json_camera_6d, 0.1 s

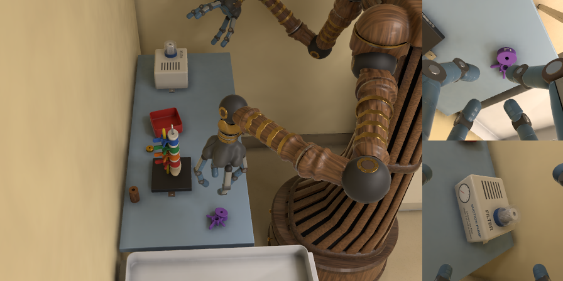R -19 -471 2066, -70 72 0, -65 -63 42, 195, tips 0 -110 179, 109 0 179, 0 109 179, -109 0 179. L 22 128 1534, -14 76 63, 96 -4 27, 55, tips 0 37 178, 37 0 179, 0 -37 179, -37 0 179. Base. Camera 1328, 0 -71 -71
{"right": {"position": [-0.019, -0.471, 2.066], "rotation": [-0.296, -0.293, -0.909, -0.652, -0.633, 0.417], "gripper": 0.195, "thumb": [0.000, -0.110, 0.179], "index": [0.109, 0.000, 0.179], "middle": [0.000, 0.109, 0.179], "ring": [-0.109, 0.000, 0.179]}, "left": {"position": [0.022, 0.128, 1.534], "rotation": [-0.228, -0.644, 0.730, 0.963, -0.040, 0.265], "gripper": 0.055, "thumb": [0.000, 0.037, 0.178], "index": [0.037, 0.000, 0.179], "middle": [0.000, -0.037, 0.179], "ring": [-0.037, 0.000, 0.179]}, "base": [0.000, 0.000, 0.000]}

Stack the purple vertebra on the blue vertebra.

{"right": {"position": [-0.019, -0.471, 2.066], "rotation": [-0.297, -0.293, -0.909, -0.653, -0.633, 0.417], "gripper": 0.195, "thumb": [0.000, -0.110, 0.179], "index": [0.109, 0.000, 0.179], "middle": [0.000, 0.109, 0.179], "ring": [-0.109, 0.000, 0.179]}, "left": {"position": [0.036, 0.172, 1.557], "rotation": [-0.176, -0.652, 0.737, 0.983, -0.074, 0.168], "gripper": 0.057, "thumb": [0.000, 0.038, 0.178], "index": [0.038, 0.000, 0.179], "middle": [0.000, -0.038, 0.179], "ring": [-0.038, 0.000, 0.179]}, "base": [0.000, 0.000, 0.000]}
